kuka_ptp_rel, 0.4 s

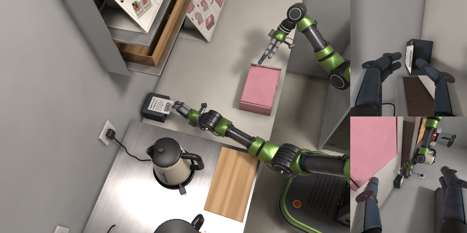R joints 25 19 102 40 -110 -97, 571 -234 194, 18 94 -27, -29 32 90, 126, tips 0 -76 146, 12 74 147, -12 74 147. L joints -7 31 61 4 -50 -2, 858 118 90, 98 -15 -14, -14 -2 -99, 30, tips 0 24 146, 12 -23 147, -12 -23 147. Torso joints 575. Base. Camera 345 642 1386, 34 -33 -88, -86 -48 -16

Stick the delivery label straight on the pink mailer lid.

R: PTP_REL {A1 0.01, A2 -0.03, A3 0.10, A4 0.02, A5 -0.05, A6 0.03}
L: PTP_REL {A1 0.86, A2 5.81, A3 -11.74, A4 1.83, A5 7.10, A6 -2.81}
L: GRIP(29.8)
